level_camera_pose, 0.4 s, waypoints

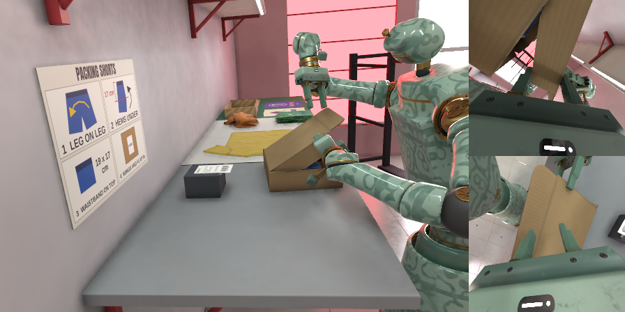R 257 194 1156, 8 92 -38, -87 -13 -48, 48. L 246 298 1024, 1 1 100, -52 -85 2, 55. Base. Camera 435, -2 29 96, 100 7 0
R564549539508592462413487452048 L562575506501501600448415502055 B500500500

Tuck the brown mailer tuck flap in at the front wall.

R565549527506599485402503479048 L562575506501501600448415502052
